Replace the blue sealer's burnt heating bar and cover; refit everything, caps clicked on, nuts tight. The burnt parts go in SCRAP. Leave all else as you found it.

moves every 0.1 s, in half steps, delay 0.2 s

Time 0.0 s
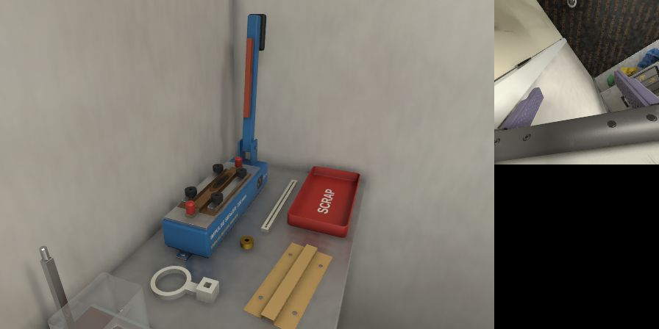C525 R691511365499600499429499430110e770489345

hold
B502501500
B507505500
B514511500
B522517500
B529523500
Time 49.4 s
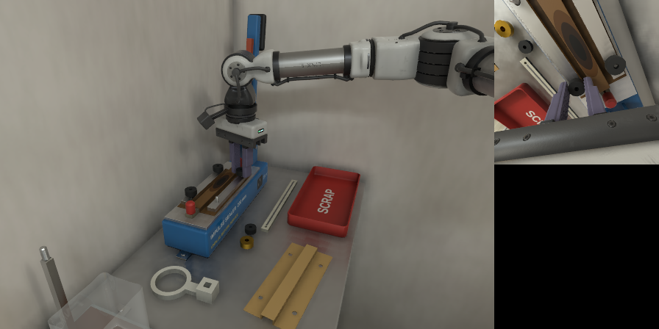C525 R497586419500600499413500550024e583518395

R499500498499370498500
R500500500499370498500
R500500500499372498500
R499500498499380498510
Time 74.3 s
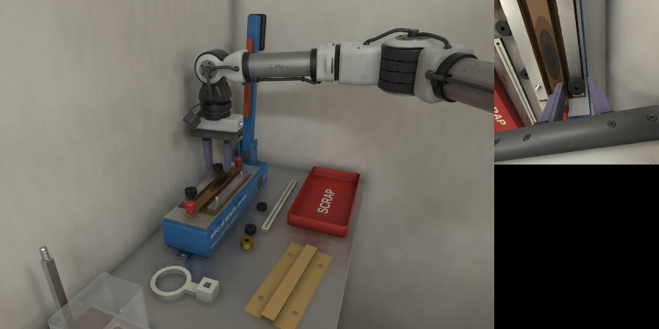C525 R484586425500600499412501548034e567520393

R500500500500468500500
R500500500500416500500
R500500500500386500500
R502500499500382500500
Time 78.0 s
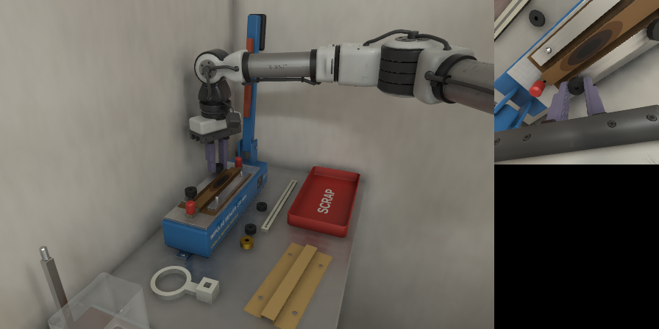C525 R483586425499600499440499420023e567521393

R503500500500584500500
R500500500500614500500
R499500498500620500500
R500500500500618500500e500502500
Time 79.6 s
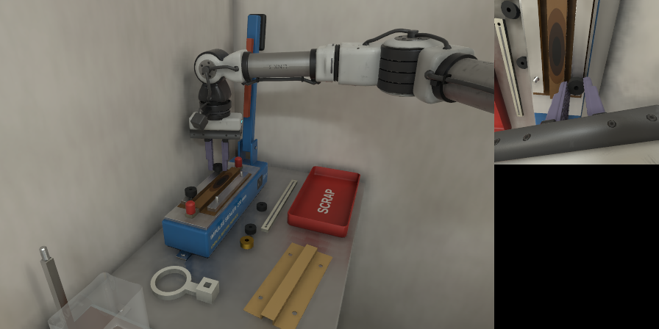C525 R483586425500600499401500488022e567521393

R504500499500386500512
R504500499500420500500
R504500499500466500500
R506500501500532500500
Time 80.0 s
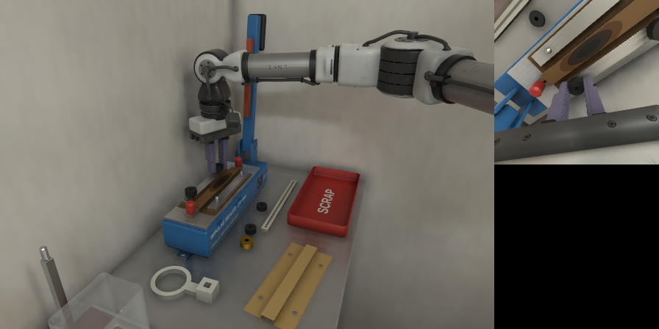C525 R483586425500600499439499421022e567521393

R503500500500584500500
R500500500500612500500
R497500500500618500500
R498498501500618500500
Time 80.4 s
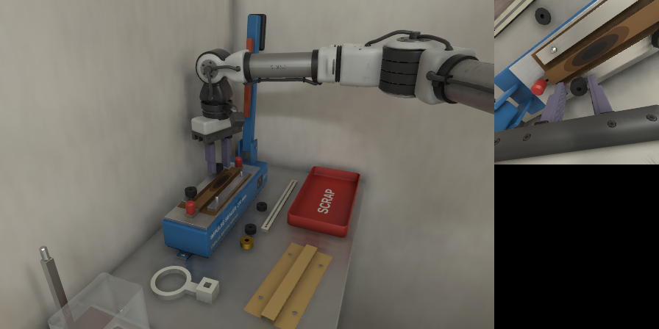C525 R484586425500600499419499442034e567521393

R500500500500618500500
R500500500500618500500
R500500500500612500480
R500500500500580500500
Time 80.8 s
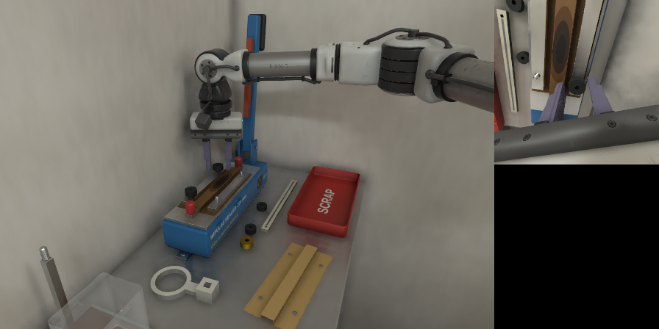C525 R484586425500600499402500519034e567520393

R500500500500534500500
R500500500500468500500
R500500500500416500500
R500500500500388500500
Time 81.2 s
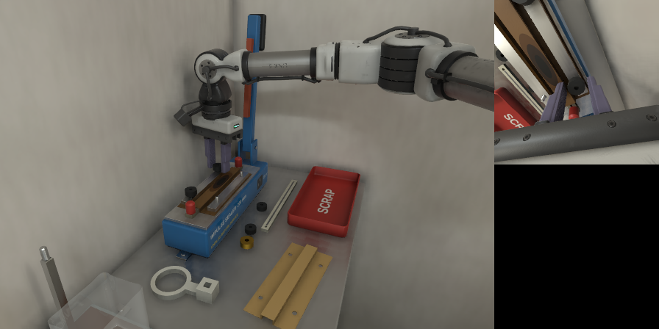C525 R484586425501600499419501559023e567519393

R502500499500382500500
R502500499500380500500
R503500498499380498500
R503500498499380498500
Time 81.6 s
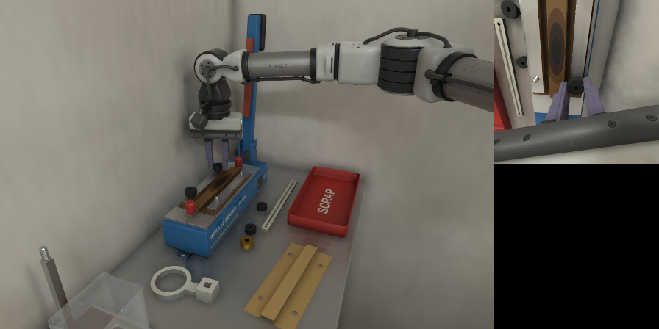C525 R483586425500600499401500487022e567520393

R504500499499388498512
R504500499499422498500
hold
R506500501499532498500
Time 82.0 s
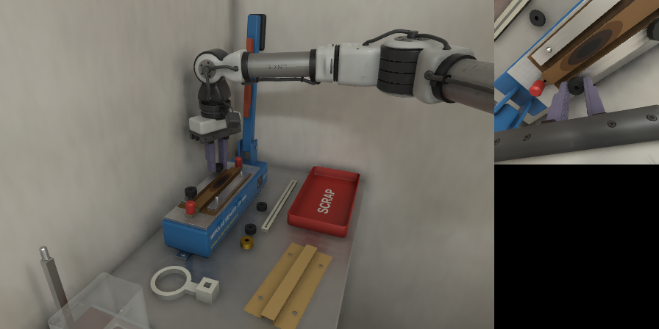C525 R483586425500600499439499421022e567521393

R506500501499586498500
R502498499500614500500
R499500498500618500500
R500500500500618500500e498506501
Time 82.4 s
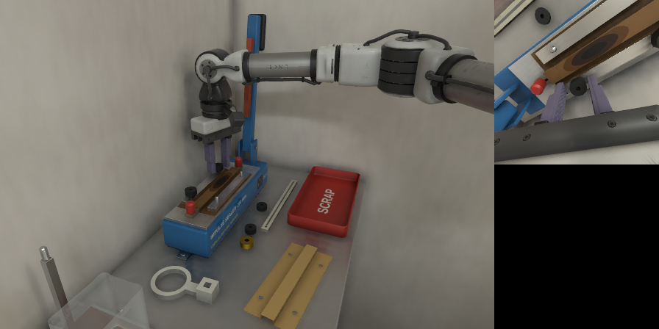C525 R484586425500600499419499442034e567520393

R501500502500618500500
R500500500500618500500
R500500500500612500480
R499500498500580500500
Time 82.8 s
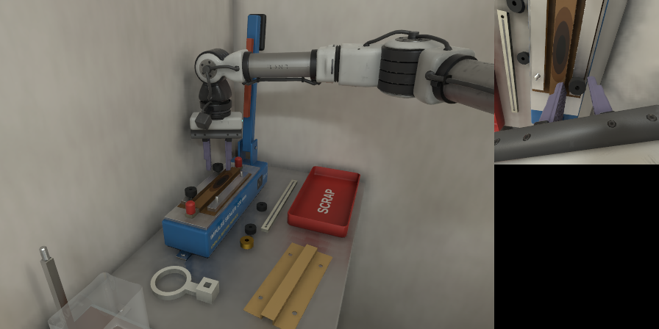C525 R484586425500600499402500520034e567521393

R500500500500534500500
R500500500500468500500
R500500500500416500500
R500500500500388500500
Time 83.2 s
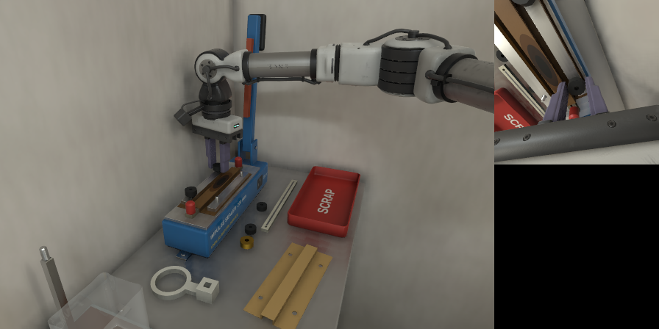C525 R483586425500600499419501559023e567520393

R502500499500382500500
R502500499500380500500
R503500500500380500500
R503500500500380500500
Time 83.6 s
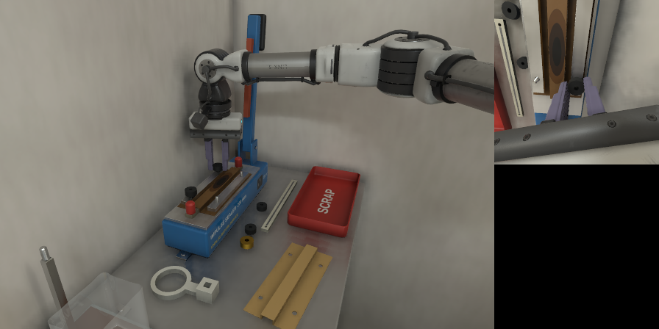C525 R483586425500600499401500488023e567521393

R503500500500388500511
R504500499500422500500
R504500502500460500500
R504500502500486500500
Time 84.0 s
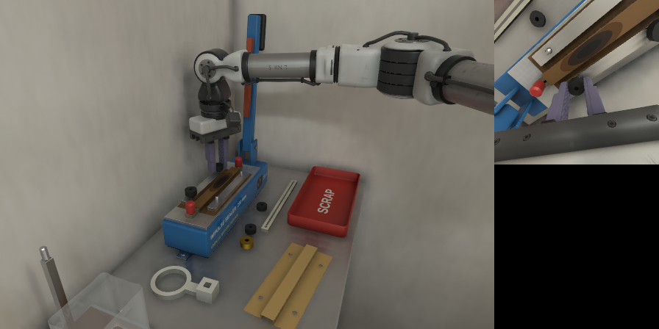C525 R483586425500600499439499421023e567521393

hold
R502500499
hold
hold
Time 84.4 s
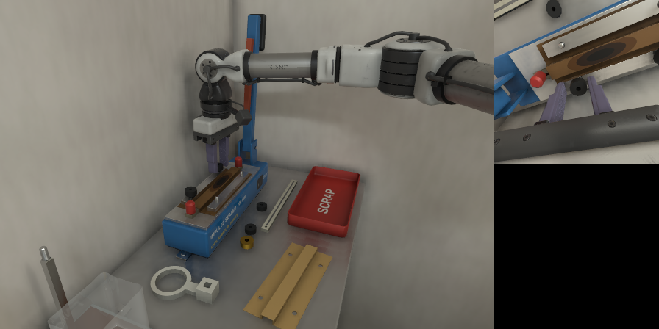C525 R484586425500600499448499415034e567521393

hold
hold
R500500500500546500500
R500500500500592500500
R500500500500616500500
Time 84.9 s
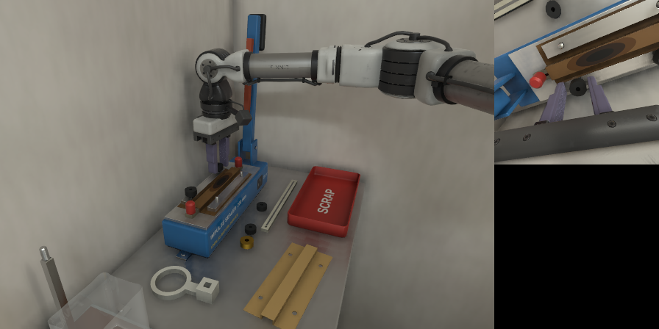C525 R484586425500600499447499416034e567521393

R500500500500618500500
R500500500500618500500
R500500500500620500500
R500500500500620500500
